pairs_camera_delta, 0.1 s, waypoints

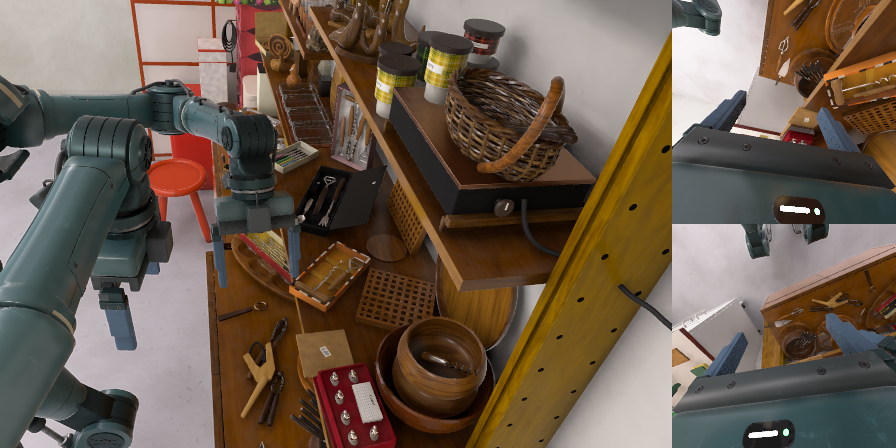R -236 91 634, -10 78 62, -4 -63 78, 110. L -118 76 811, 3 96 27, 95 -11 29, 99. Camera 1535, 10 -78 -62

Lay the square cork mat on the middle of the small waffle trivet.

R: position x=+0 y=+0 z=+0 | L: position x=+17 y=+14 z=-8 rotation rx=+0.0 ry=-1.5 rz=-1.1
